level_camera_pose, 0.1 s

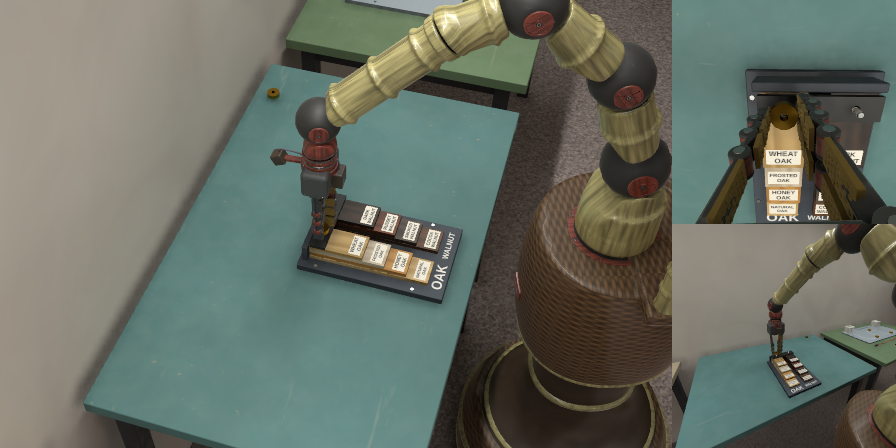R -42 1392 1203, 0 100 0, 25 0 97, 28. Base. Camera 1487, -1 76 65, 100 1 0
R489848551500600500525500597028 B500500500

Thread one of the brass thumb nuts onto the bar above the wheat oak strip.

R489849551500600500525500597000
